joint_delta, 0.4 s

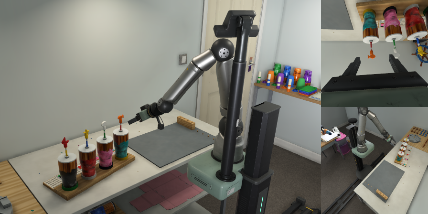R joints -79 8 -33 138 -115 28 -37, 433 273 310, 80 16 -57, -20 98 0, 80. Torso joints 587. Base. Camera -760 1164 986, 69 -61 -38, -66 -76 2

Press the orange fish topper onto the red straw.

R405593546442579614551484 B500500500
